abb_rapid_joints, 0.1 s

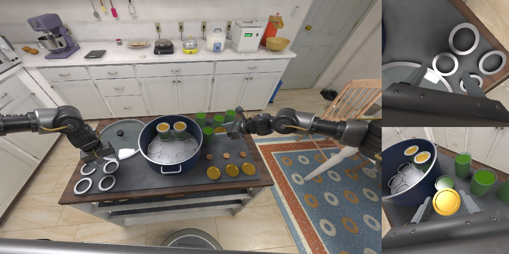R joints 78 43 -101 98 -22 -3 -102, 610 -133 147, 38 66 -64, 87 -50 0, 66. L joints 93 58 -121 107 -62 -7 -10, 442 421 74, 0 0 -100, -54 84 0, 83. Torso joints 810. Camera 130 3 685, 68 3 -73, 4 -100 0
T_ROB_R: MoveAbsJ [78.1,42.7,-101.3,97.9,-22.1,-2.9,-102.3], vmax, fine, tool0;
T_ROB_R: g_MoveTo 65.6;
T_ROB_L: MoveAbsJ [92.6,57.9,-120.6,107.2,-62.2,-6.9,-10.4], vmax, fine, tool0;
T_ROB_L: g_MoveTo 83.0;
Set_torso [809.6];

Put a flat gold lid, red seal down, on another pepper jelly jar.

T_ROB_R: MoveAbsJ [78.0,40.7,-101.1,96.3,-22.3,-3.1,-101.8], vmax, fine, tool0;
T_ROB_R: g_MoveTo 62.1;
T_ROB_L: MoveAbsJ [91.4,57.5,-120.6,106.2,-61.2,-7.3,-11.0], vmax, fine, tool0;
